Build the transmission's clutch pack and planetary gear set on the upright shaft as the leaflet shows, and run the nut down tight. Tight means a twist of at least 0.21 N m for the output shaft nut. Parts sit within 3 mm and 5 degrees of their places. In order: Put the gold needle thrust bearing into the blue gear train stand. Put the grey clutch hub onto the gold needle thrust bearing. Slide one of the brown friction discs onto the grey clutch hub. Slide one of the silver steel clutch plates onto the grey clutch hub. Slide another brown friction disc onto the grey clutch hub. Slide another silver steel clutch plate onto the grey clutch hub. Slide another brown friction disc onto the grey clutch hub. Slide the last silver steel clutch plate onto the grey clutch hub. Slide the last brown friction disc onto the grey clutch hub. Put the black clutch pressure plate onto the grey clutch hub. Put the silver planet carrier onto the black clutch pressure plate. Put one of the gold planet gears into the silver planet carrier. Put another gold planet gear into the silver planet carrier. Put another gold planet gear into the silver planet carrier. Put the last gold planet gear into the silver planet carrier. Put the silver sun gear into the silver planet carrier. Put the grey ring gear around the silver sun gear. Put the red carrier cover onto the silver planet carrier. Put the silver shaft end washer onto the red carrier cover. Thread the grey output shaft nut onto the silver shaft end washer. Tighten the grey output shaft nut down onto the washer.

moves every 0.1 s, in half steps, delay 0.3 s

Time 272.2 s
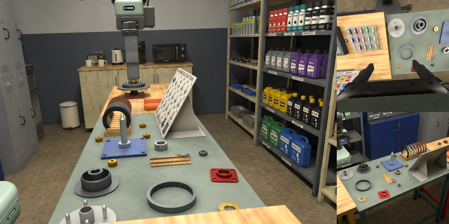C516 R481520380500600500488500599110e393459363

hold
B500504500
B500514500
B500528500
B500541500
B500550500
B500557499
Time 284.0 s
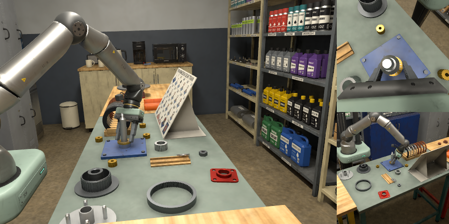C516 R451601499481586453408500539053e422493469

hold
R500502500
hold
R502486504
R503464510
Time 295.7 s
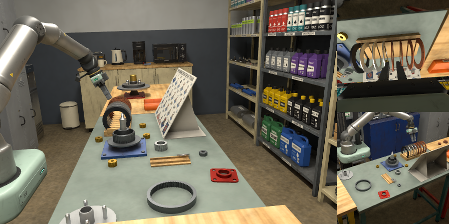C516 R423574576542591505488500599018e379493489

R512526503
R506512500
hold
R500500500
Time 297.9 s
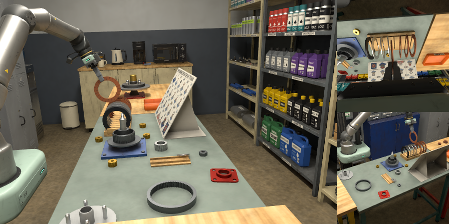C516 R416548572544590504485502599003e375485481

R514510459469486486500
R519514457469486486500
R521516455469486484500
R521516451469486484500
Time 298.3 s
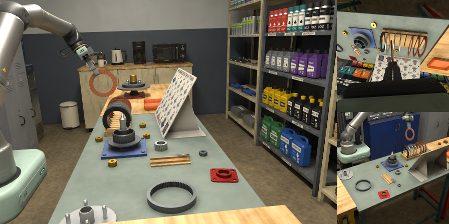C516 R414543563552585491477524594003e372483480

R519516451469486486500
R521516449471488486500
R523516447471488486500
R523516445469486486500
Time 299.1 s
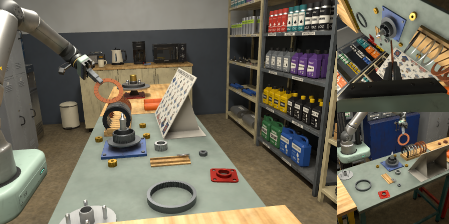C516 R423550542573561470470569566003e368480476

R528520436469488486500
R530522436469488486500
R530522434469486486500
R528524434471486484500
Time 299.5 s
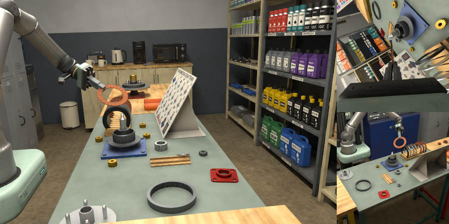C516 R429554528583545466472585545003e367478474

R528526436471488486500e490506507
R526526441473488488500
R518526459481492491500
R509524477488496493500
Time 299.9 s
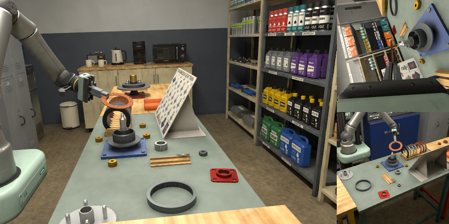C516 R436559514590527467479595521003e366478473

R503514490
R500504496
hold
hold
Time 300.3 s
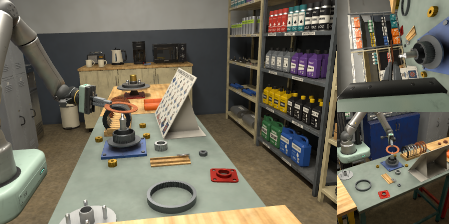C516 R440565504594516469485599505003e365480476

R500522502
R500548502
R500572502
R500584502
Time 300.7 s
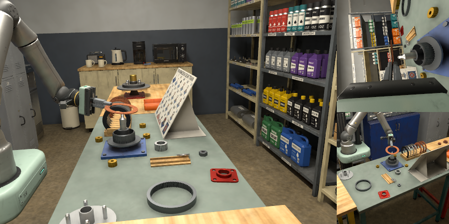C516 R440566504594516469485599505003e365481477

R500576502
R500558500
R500544500
R500536500
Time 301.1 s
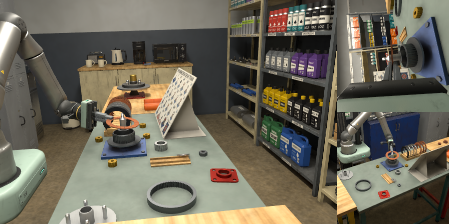C516 R440582504594515469486599505003e364490487

R498532500
R498528500
R498518500
hold
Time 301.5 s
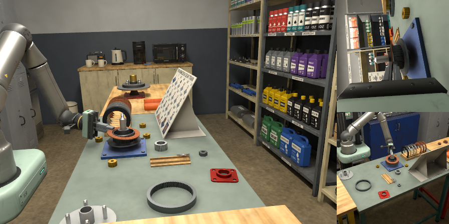C516 R440592504594515469485599505003e364499493

hold
R500500502500500500510
R500500502500500500508
R496500502
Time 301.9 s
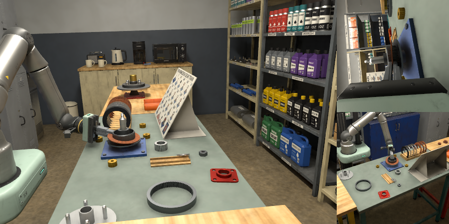C516 R440595504594515469485599505003e364502495

R482498505
R467498510
R463492512
R467486512502500500500
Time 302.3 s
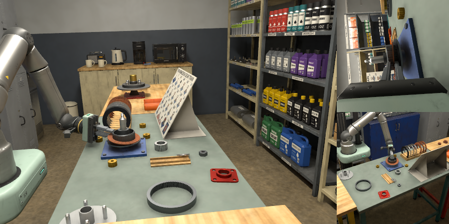C516 R439595505594515469485599505011e364502495

R477484515510502501500
R485484519518502503508
R488484525526502504500
R488484529534504504500
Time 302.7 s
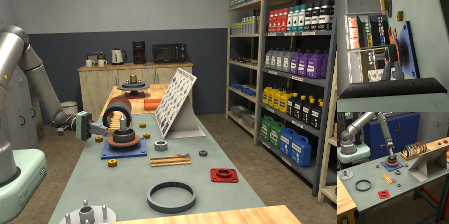C516 R432593507594516469485599506011e361500494

R488484533538504504500
R488484533538504502500
R488486533536506502500
R490486535536504504500
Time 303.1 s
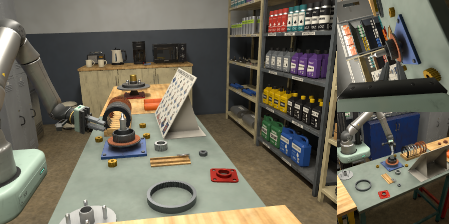C516 R429589513593525472483594528019e361495490

R490484535538504504500
R488484535538504504500
R488486535536504504500
R488486535536504504500
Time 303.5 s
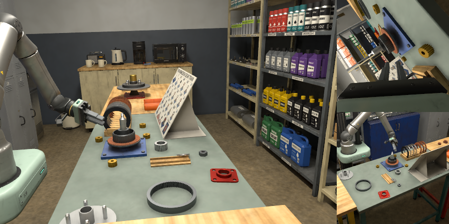C516 R427586521591534477482582554019e361491487

R488484535538504504500
R488484535538504504500
R488484535536504504500
R488484535536504504500
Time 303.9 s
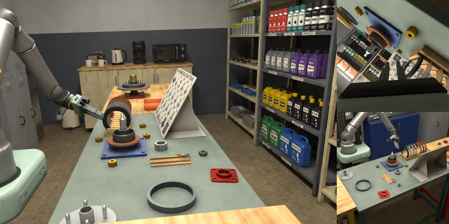C516 R424582529589543485483563575019e360487483

R488484535538504502500
R488484537538504502500
R488486537536504504500
R488490535536504504500
